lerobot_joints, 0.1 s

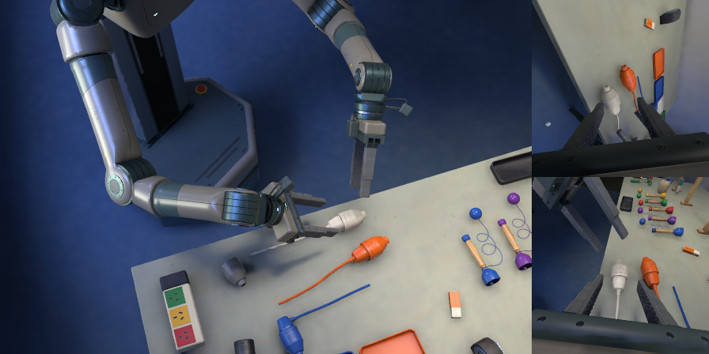R joints 50 29 -23 79 -109 79 -36, 796 -209 83, 41 62 -67, 84 -55 0, 70. L joints 63 5 -45 68 -121 68 -92, 818 -104 104, 37 -63 -68, 56 -44 70, 70. Torso joints 630. Camera 1126 -757 1385, -34 36 -87, 77 63 -4
{"right_j1.pos": 50.3, "right_j2.pos": 28.7, "right_j3.pos": -23.1, "right_j4.pos": 79.0, "right_j5.pos": -109.1, "right_j6.pos": 79.1, "right_j7.pos": -36.0, "right_grip.pos": 55, "left_j1.pos": 63.4, "left_j2.pos": 5.0, "left_j3.pos": -44.7, "left_j4.pos": 67.6, "left_j5.pos": -121.1, "left_j6.pos": 68.0, "left_j7.pos": -92.2, "left_grip.pos": 55, "t1.pos": 629.6}

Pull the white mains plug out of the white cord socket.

{"right_j1.pos": 50.4, "right_j2.pos": 28.6, "right_j3.pos": -23.1, "right_j4.pos": 78.4, "right_j5.pos": -108.8, "right_j6.pos": 79.2, "right_j7.pos": -36.7, "right_grip.pos": 55, "left_j1.pos": 63.4, "left_j2.pos": 5.0, "left_j3.pos": -44.7, "left_j4.pos": 67.6, "left_j5.pos": -121.1, "left_j6.pos": 68.0, "left_j7.pos": -92.2, "left_grip.pos": 55, "t1.pos": 629.6}
